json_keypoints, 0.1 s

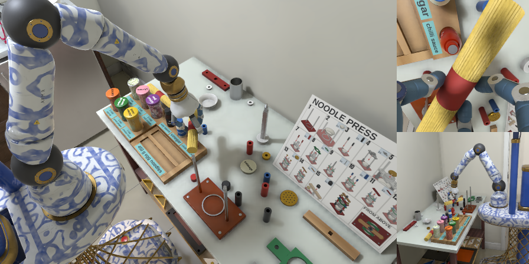R 490 -52 169, 16 -14 -98, 74 -64 21, 35, tips 0 -31 146, 18 13 144, -19 14 144. Base. Camera 167 -579 878, 34 54 -77, 77 -63 -10
{"arm": {"points": [471.6, -35.1, 285.9, 469.9, -34.7, 162.8, 510.6, -69.9, 174.4], "thumb": [0.0, -31.1, 146.4], "index": [18.0, 13.3, 144.0], "middle": [-18.7, 13.7, 144.2]}, "base": [0.0, 0.0, 0.000]}

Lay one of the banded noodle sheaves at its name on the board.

{"arm": {"points": [451.5, -7.3, 298.8, 454.8, -10.6, 177.1, 488.9, -31.1, 185.4], "thumb": [0.0, -15.6, 140.8], "index": [8.2, 5.2, 139.2], "middle": [-7.7, 4.1, 138.6]}, "base": [-0.1, 0.1, 0.000]}
